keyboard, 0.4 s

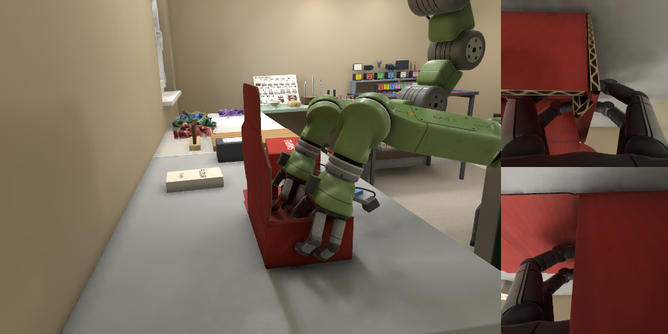R 54 337 787, -45 89 -6, 13 0 -99, 0, tips 19 -9 129, 18 5 129, -18 6 130, -18 -8 130. L 82 319 549, -42 91 -6, 13 0 -99, 15, tips 18 10 131, 18 -21 131, -18 -19 130, -18 13 131. Base. Camera 346, -1 28 96, 100 4 0

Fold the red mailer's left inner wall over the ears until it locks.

L> f2 w1 x15 thumb 0 -11 -9 index 0 21 -11 middle 0 21 -12 ring 0 -22 -13
